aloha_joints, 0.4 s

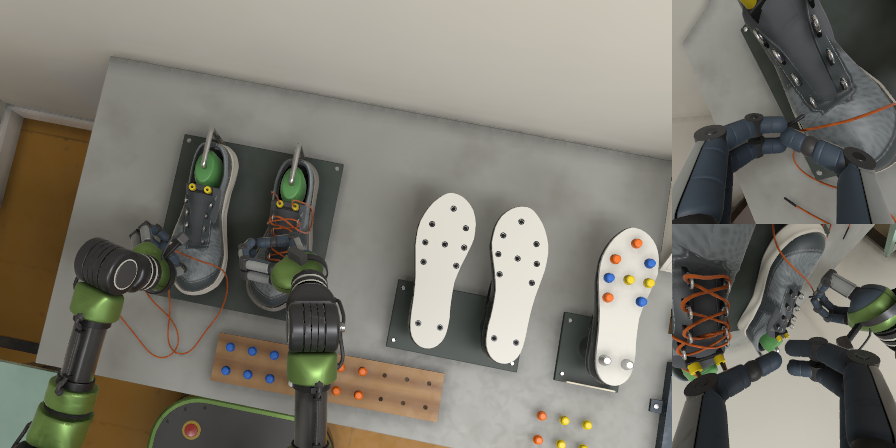R joints -9 3 102 8 -62 -96, 594 -21 168, 33 79 -51, -64 59 50, 3, tips 0 -11 130, 12 10 131, -12 10 131. L joints -7 7 96 21 -99 57, 574 153 86, 47 16 -87, -52 -75 -42, 0, tips 0 5 129, 12 -6 131, -12 -4 130. Torso joints 674. Base. Camera 489 -206 1452, 13 4 -99, 19 -98 -1
[-0.121, 0.129, 1.673, 0.360, -1.720, 0.993, 0.00, 0.000, 0.005, 0.129, 0.012, -0.006, 0.131, -0.012, -0.004, 0.130, -0.162, 0.058, 1.785, 0.136, -1.079, -1.683, 0.03, 0.000, -0.011, 0.130, 0.012, 0.010, 0.131, -0.012, 0.010, 0.131, 0.674, 0.000, 0.000, 0.000]

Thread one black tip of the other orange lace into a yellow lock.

[-0.121, 0.140, 1.633, 0.359, -1.696, 0.974, 0.00, 0.000, 0.002, 0.127, 0.012, -0.003, 0.129, -0.012, -0.003, 0.129, -0.172, 0.062, 1.770, 0.129, -1.066, -1.674, 0.02, 0.000, -0.011, 0.130, 0.012, 0.009, 0.131, -0.012, 0.010, 0.131, 0.674, 0.000, 0.000, 0.000]
